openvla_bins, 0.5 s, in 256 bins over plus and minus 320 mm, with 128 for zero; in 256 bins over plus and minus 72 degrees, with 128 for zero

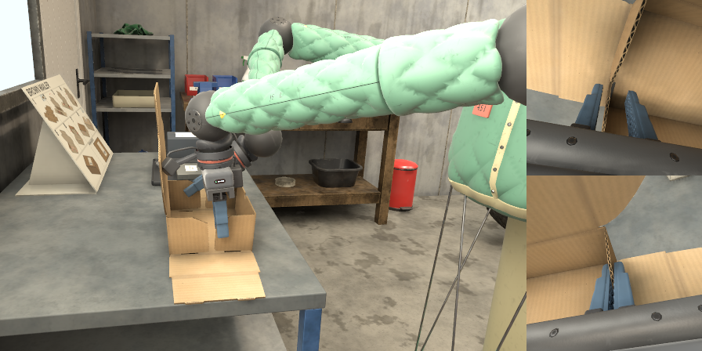R -170 34 1061, -82 58 -2, -22 -28 94, 3. L -78 96 856, 6 95 30, -20 -28 94, 30. Base. Camera 1248, 4 -96 -28

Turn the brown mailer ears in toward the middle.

128 128 128 128 128 128 10 129 120 93 126 125 135 1 128 128 128
